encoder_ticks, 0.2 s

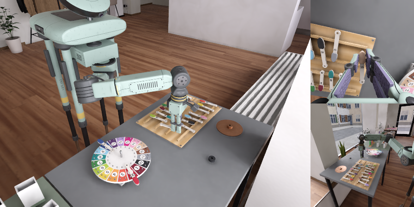R joints 47 109 -81 98 -70 96 34, 724 44 71, 1 1 -100, 33 -95 0, 17. Torso joints 550. Base. Camera 1204 -535 690, -61 57 -55, 68 73 -1
2582,3286,1131,3158,1250,3138,2439,17,550,0,0,2048

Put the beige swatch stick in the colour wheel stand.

2632,3267,1169,3176,1242,3177,2193,13,550,0,0,2048
